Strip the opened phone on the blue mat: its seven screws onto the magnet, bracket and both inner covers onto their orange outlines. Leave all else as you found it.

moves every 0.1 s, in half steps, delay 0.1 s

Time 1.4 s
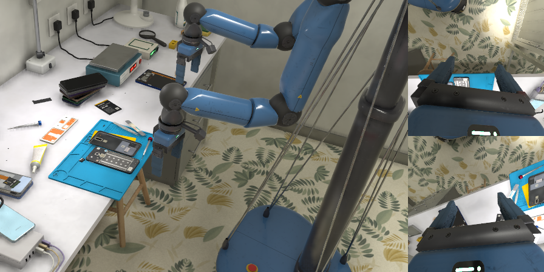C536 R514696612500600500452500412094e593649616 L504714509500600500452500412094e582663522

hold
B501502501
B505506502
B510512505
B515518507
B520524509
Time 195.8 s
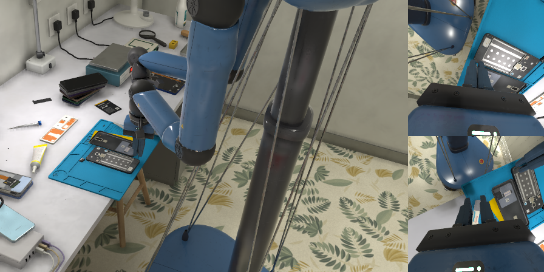C536 R483731581522588458448474419022e545667581 L480734543500600500400500497006e520667474

L500502500500388500500
L500502500502388500500
L500502500502388500500
L498502500500390500500
L498502500500390500500
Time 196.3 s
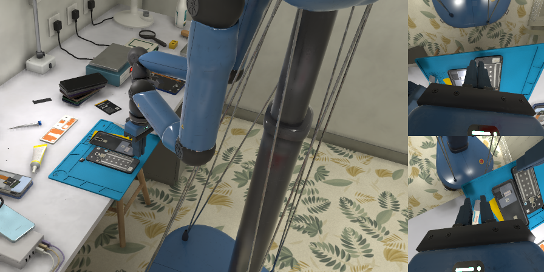C536 R483731581522588458448474419022e545667581 L480734543500600500453500412006e520667474

L498502500500388500500
L500502500500388500500
L500502500500388500500
L500502500500388500500
L500502500500390500500
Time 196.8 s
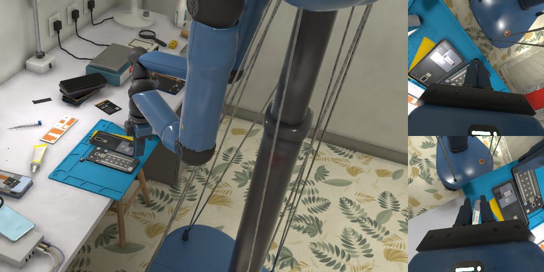C536 R483731581522588458448474419022e545667581 L480734543500600500552500415006e520667474

L500502500498390500500
L500502500498388500500
L500502498500388500500
L500502498500396502500
L500502498500434500500
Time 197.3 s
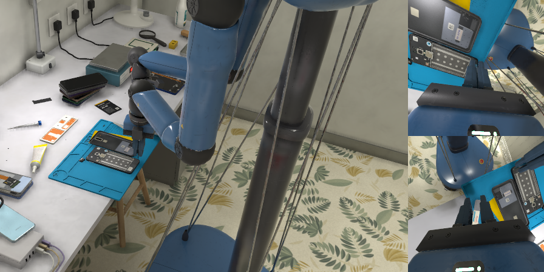C536 R483731581522588458448474419022e545667581 L480734543500600500600500502006e520667475

L500502500500476500500
hold
hold
L500502498500500500510
L500502498500500500506
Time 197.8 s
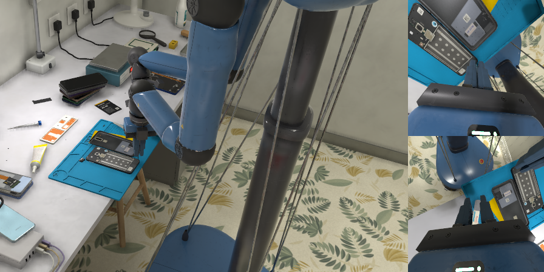C536 R483731581522588458448474419022e545667581 L480734543500600500595500531006e520667474

hold
hold
hold
hold
hold
hold
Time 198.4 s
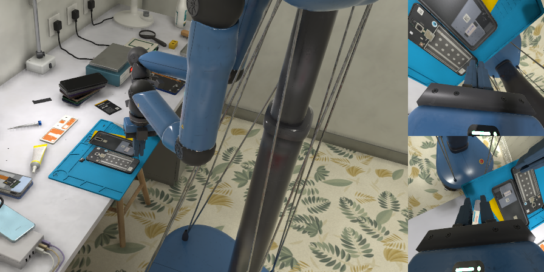C536 R483731581522588458448474419022e545667581 L480734543500600500595500531010e520667474

L500502500500508500500
L500502500500546500500
L500502500498588500500
L500502500498606500500
L500502500500610500500
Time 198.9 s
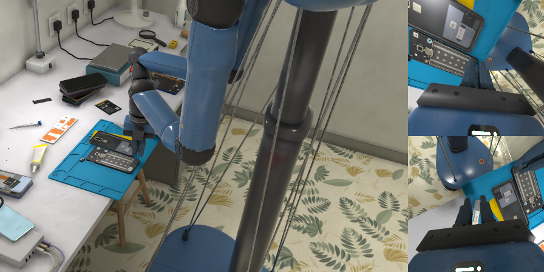C536 R483731581522588458448474419022e545667581 L480734543500600500599500487012e520667475

L500502500500612500500
L500502498500612500500
L500502498500610500500
L502502500500610500500
L502502500500612500500
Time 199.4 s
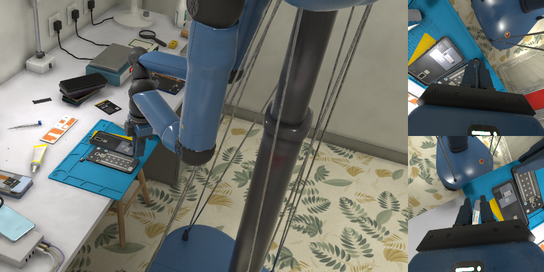C536 R483731581522588458448474419022e545667581 L480734543500600500539500408012e520667474

L500502500500612500500
L500502500500610500500
L500502500498610500500
L500502498498612500500
L500502498500612500500
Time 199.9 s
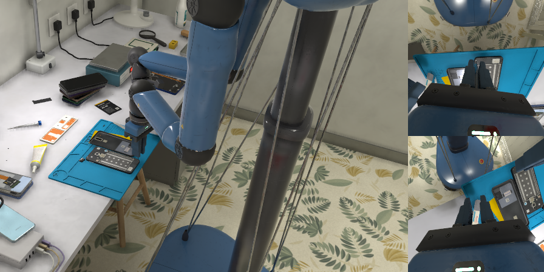C536 R483731581522588458448474419022e545667581 L480734543500600500440500420012e520667474

L500502500500612500500
L500502500500610500500
L502502500498610500500
L502502498498612500500
L500502500500612500500
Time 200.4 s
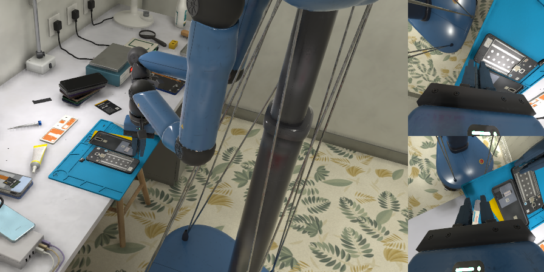C536 R483731581522588458448474419022e545667581 L480734543500600500401500512012e520667474

L500502500500610500500
L500502498500610500500
L500502498500612500500
L500502500500612500500
L500502500500610500500
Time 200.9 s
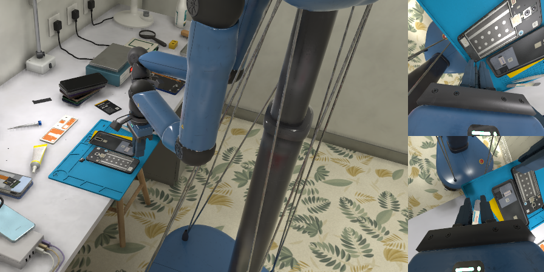C536 R483731581522588458448474419022e545667581 L480734543500600500461500592012e520667474

L500502500500610500500
L500502500500612500500
L500502500500612500500
L502502498500602500500
L502502498500564500500
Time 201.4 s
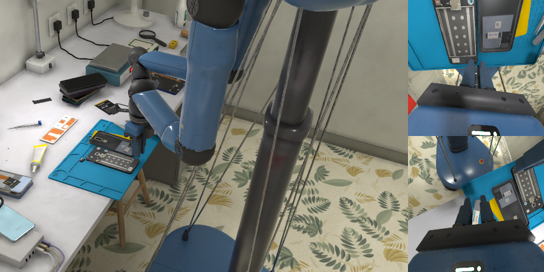C536 R483731581522588458448474419022e545667581 L480734543500600500559500581012e520667475

L500502500500524500500
hold
L500502500500500500487
hold
hold
hold
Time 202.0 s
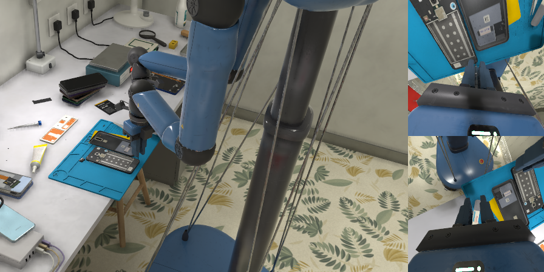C536 R483731581522588458448474419022e545667581 L480734543500600500573500568012e520667474

hold
hold
L500502498500492500500
L500502498500454500500
L500502500498412500500
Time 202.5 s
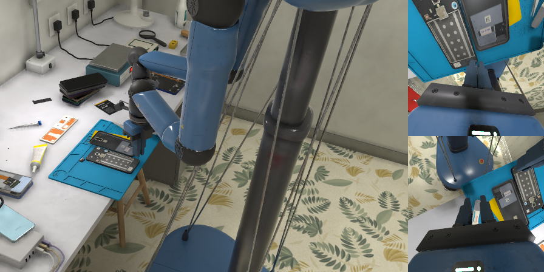C536 R483731581522588458448474419022e545667581 L480734543500600501568500573006e520667474

L500502500498394500500
L502502500500390500500
L502502500502390500500
L500502500500390500500
L500502500500388498500
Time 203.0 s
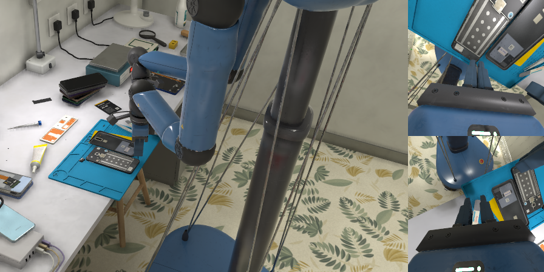C536 R483731581522588458448474419022e545667581 L480734543500600500476500597006e520667474

L500502500500388500500
L500502500500388500500
L500502500500390500500
L500502500500390500500
L500502500500388500500
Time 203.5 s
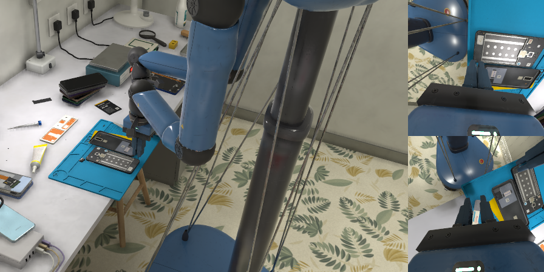C536 R483731581522588458448474419022e545667581 L480734543500600500404500528006e520667475

L500502500500388500500
L500502500500388500500
L500502500500390500500
L500502500500390500500
L500502500500388500500
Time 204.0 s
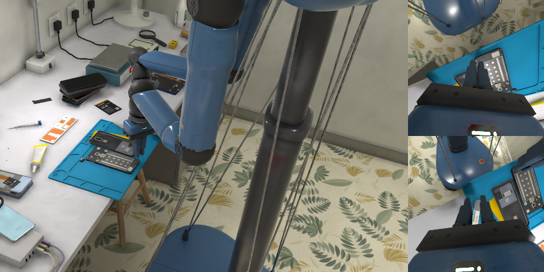C536 R483731581522588458448474419022e545667581 L480734543500600500427500431006e520667475

L498502500500388502500
L498502500500390502500
L498502500500388500500
L498502500500388500500
R498500500 L498502500500390500500
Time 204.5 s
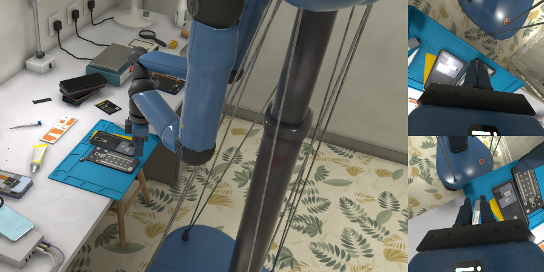C536 R483731581522588458448474419022e545667581 L480734543501600500524500403006e520667475

L500502500500390502500
L500502500500390502500
L500502498500390500500
L500502498500388500500
L500502498500388500500
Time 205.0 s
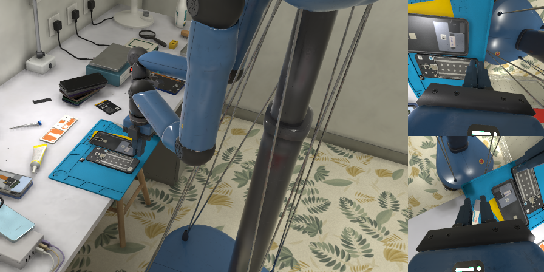C536 R483731581522588458448474419022e545667581 L480734543500600500596500471006e520667474

L500502498500398500500
L500502498498436500500
L500502498498476500500
hold
hold
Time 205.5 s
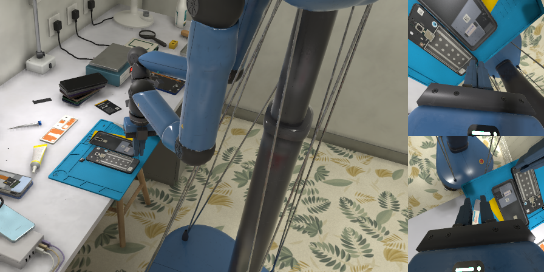C536 R483731581522588458448474419022e545667581 L480734543500600500595500531006e520667475

L500502498500500500510
L500502498500500500506
hold
hold
L500502500500508500500
L500502500500546500500
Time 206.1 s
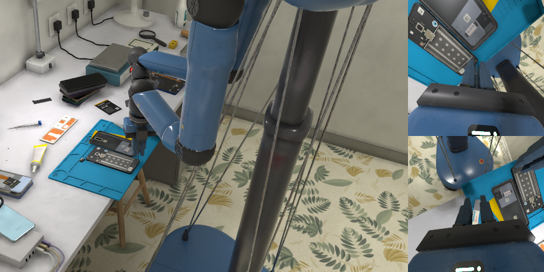C536 R483731581522588458448474419022e545667581 L480734543500600500595500530012e520667474

L500502500500588500500
L500502500498608500500
L502502500498612500500
L502502500500610500500
L500502498500610500500
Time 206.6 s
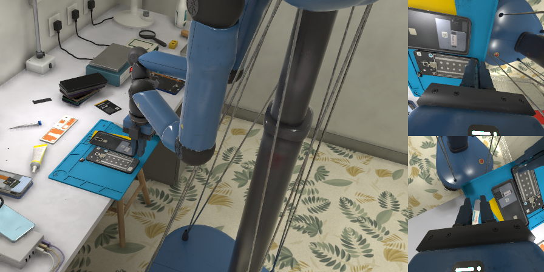C536 R483731581522588458448474419022e545667581 L480734543500600500590500457012e520667475

L500502498500612500500
L500502500500612500500
L500502500500612500500
L500502500500612498500
L500502500500612500500
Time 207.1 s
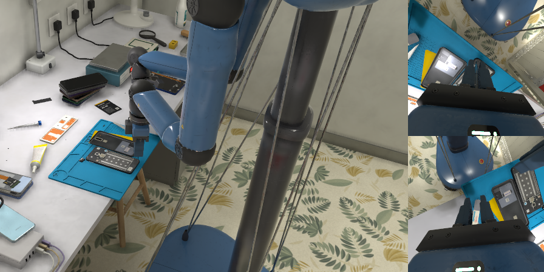C536 R483731581522588458448474419022e545667581 L480734543499600500508500400012e520667474

L500502500500610500500
L502502498498612500500
L500502498498612500500
L500502500500612500500
L500502500500612500500
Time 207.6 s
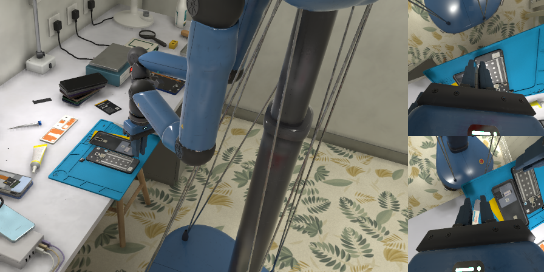C536 R483731581522588458448474419022e545667581 L480734543500600500418500443012e520667474

L500502500500612500500
L500502500500610500500
L500502500500610500500
L500502500500612500500
L500502498500612500500
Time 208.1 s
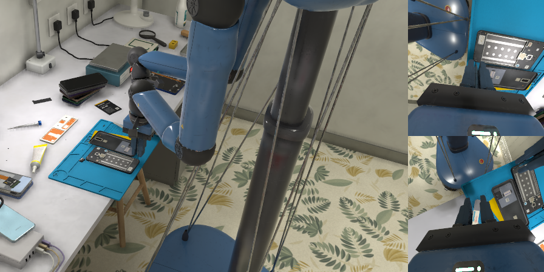C536 R483731581522588458448474419022e545667581 L480734543500600500414500551012e520667474

L500502498500612500500
L502502500500612500500
L502502500500612500500
L500502500500612500500
L500502500500610500500
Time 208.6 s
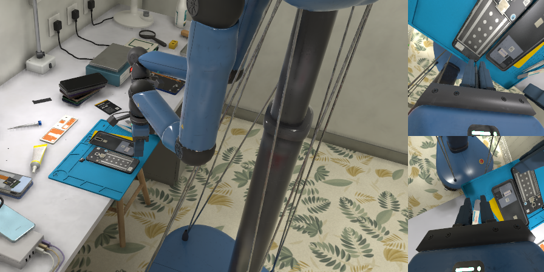C536 R483731581522588458448474419022e545667581 L480734543500600500491500600012e520667474

L500502500500610500500
L500502500500604500500
L500502500500566500500
L500502498500524500500
hold
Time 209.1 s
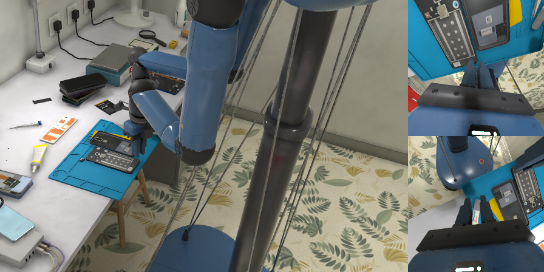C536 R483731581522588458448474419022e545667581 L480734543500600500572500569012e520667475

L500502500500502500487
hold
L500502500500500500500
hold
hold
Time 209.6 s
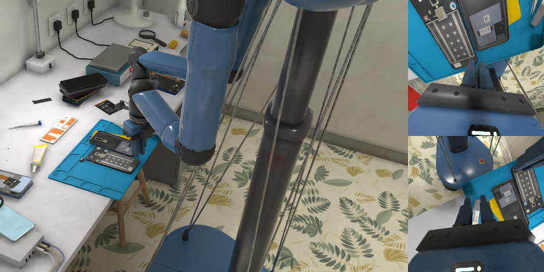C536 R483731581522588458448474419022e545667581 L480734543500600500574500568007e520667475

hold
L500502500500492500500
L500502500500454500500
L500502500500412500500
L500502500500394500500
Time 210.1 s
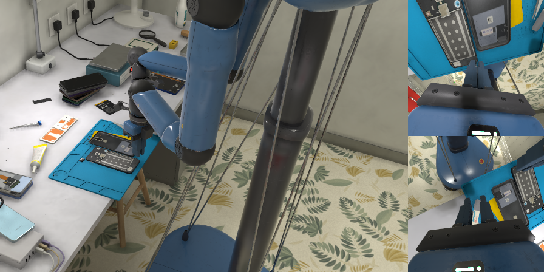C536 R483731581522588458448474419022e545667581 L480734543500600500563500578006e520667475

L500502500500390500500
L500502500500390500500
L500502500500390500500
L500502500500390500500
L500502500500390500500
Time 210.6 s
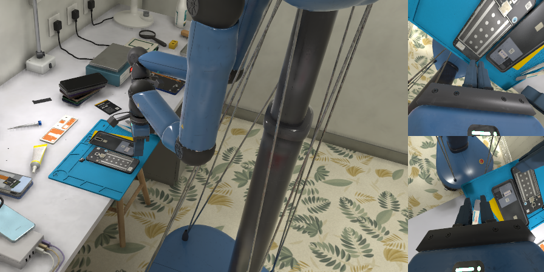C536 R483731581522588458448474419022e545667581 L480734543500600500466500594006e520667474

L500502500500390500500
L500502500500388500500
L500502500500388500500
L500502500500390500500
L500502500500390500500
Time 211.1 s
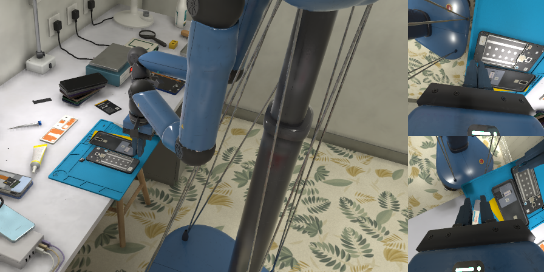C536 R483731581522588458448474419022e545667581 L480734543500600500402500518006e520667474

L500502500500388500500
L500502500500390500500
L500502500500390500500
L500502500500388500500
L500502500500390500500
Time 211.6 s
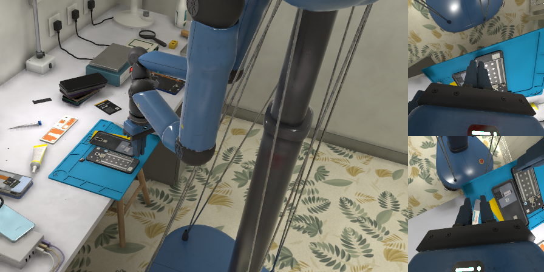C536 R483731581522588458448474419022e545667581 L480734543500600500435500424006e520667474

L500502500500390500500
L500502500500388500500
L500502500500390500500
L500502500500390500500
L500502500500388500500
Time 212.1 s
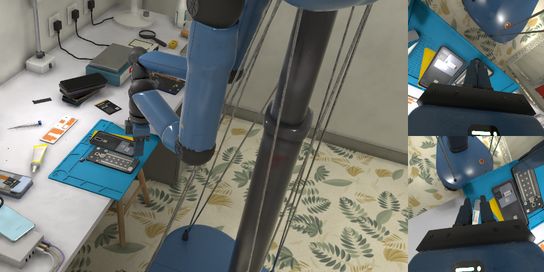C536 R483731581522588458448474419022e545667581 L480734543500600500543500410006e520667474

L500502500500388500500
L500502500500390500500
L500502498500390500500
L500502498500388500500
L500502500500396500500
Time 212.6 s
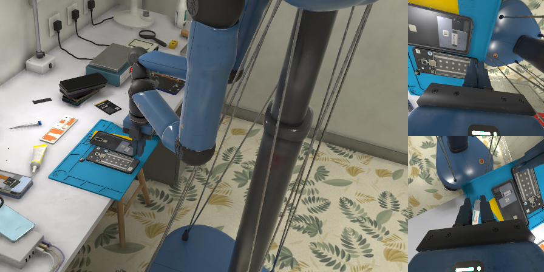C536 R483731581522588458448474419022e545667581 L480734543500600500598500482006e520667474

L500502500500436500500
L500502500500478500500
hold
hold
L500500500
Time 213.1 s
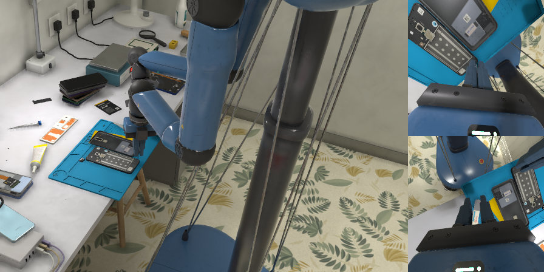C536 R483731581522588458448474419022e545667581 L480734543500600500595500531006e520667474

hold
hold
hold
L500498500
hold
